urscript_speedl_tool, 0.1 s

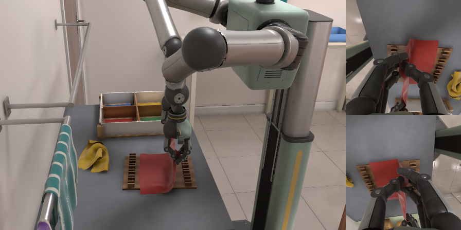R 22 670 1242, 3 100 -4, 100 -3 5, 0, tips 0 -7 145, 23 -4 145, 0 11 149, -23 -4 144. L 34 672 1052, 4 100 3, -100 4 -4, 0, tips 0 3 145, 23 1 145, 0 -11 149, -23 1 145. Base. Camera 800, 1 44 90, 100 -3 0

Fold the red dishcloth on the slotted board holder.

speedl(in_tool([-0.002, -0.021, 0.009, -0.11, 0.06, 0.01]), a=5) # right
rq_move(255) # right
set_thumb([0.000, 0.000, 0.000]) # right
set_index([0.000, 0.000, 0.000]) # right
set_middle([0.000, 0.000, 0.000]) # right
set_ring([0.000, 0.000, 0.000]) # right
speedl(in_tool([0.006, 0.012, 0.019, 0.11, -0.06, 0.00]), a=5) # left
rq_move(255) # left
set_thumb([0.000, 0.000, 0.000]) # left
set_index([0.000, 0.000, 0.000]) # left
set_middle([0.000, 0.000, 0.000]) # left
set_ring([0.000, 0.000, 0.000]) # left
set_base([0.000, 0.000, 0.00])
